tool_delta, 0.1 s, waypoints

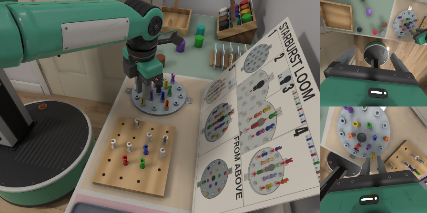R -29 437 458, 1 100 0, 57 0 -82, 22. L -45 183 739, 0 100 0, -22 0 -98, 110. Camera 1302, 3 73 68, 100 -4 0

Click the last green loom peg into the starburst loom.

R430609479500500539500 L500500500500500500500
